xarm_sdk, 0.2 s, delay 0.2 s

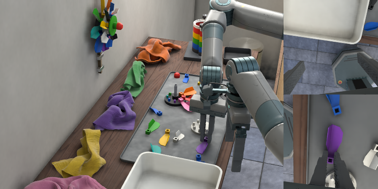R 522 -115 24, 0 0 -100, 94 -35 0, 15. L 492 232 227, 0 0 -100, 0 -100 0, 128. Camera 720 1313 1048, 2 -86 -51, -100 -3 0
right.set_servo_cartesian([522.1, -115.4, 23.6, -179.9, 0.1, 69.7])
right.set_gripper_position(100)
left.set_servo_cartesian([491.8, 232.5, 227.2, -179.9, 0.1, 0.0])
left.set_gripper_position(850)

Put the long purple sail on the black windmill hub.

right.set_servo_cartesian([528.8, -130.0, 49.2, -180.0, 0.1, 70.6])
right.set_gripper_position(0)
left.set_servo_cartesian([492.1, 232.6, 226.9, -179.9, 0.0, 0.0])
